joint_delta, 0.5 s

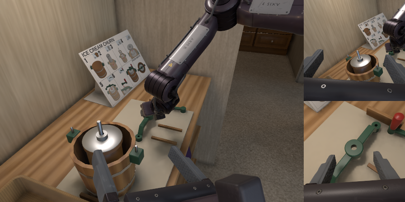R joints 93 16 -127 84 -78 -33 35, 575 -235 105, 46 -54 -70, -77 -64 0, 68. L joints -24 22 46 144 -63 12 -144, 409 211 382, 73 -68 -7, -66 -66 -36, 110. Torso joints 782. Camera 316 388 615, 32 -76 -56, -93 -37 -2

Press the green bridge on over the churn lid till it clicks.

R471504479438567494438500 L500500500500500500500500
